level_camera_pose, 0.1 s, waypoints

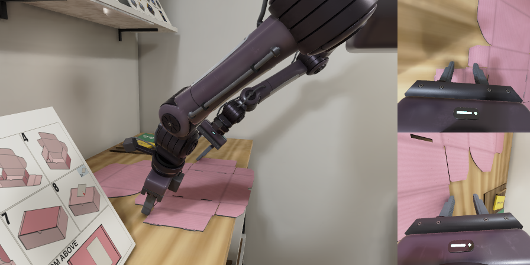R -13 305 1102, -68 73 3, -72 -67 18, 45. L -108 312 684, -33 85 41, 24 -34 91, 45. Base. Camera 1137, 0 20 98, 100 -2 0
R497576526432573503428433518045 L473578421467585541524466591045 B500500500

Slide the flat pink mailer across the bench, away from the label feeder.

R500577524433574501427434517045 L480578419467586540522466591045 B501499500
